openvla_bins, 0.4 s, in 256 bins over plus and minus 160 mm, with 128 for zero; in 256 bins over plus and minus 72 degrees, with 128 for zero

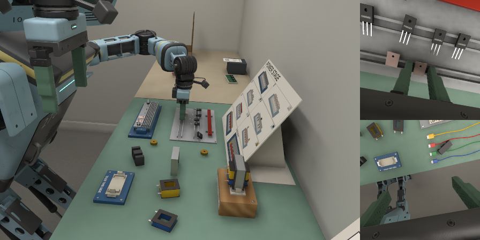R -192 -49 491, -5 90 44, -7 43 -90, 110. L 10 -20 1179, -4 90 44, -7 43 -90, 28. Base. Camera 523, 5 -90 -44

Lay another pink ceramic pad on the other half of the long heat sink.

128 128 128 128 128 128 255 128 129 128 128 128 128 55 128 128 128
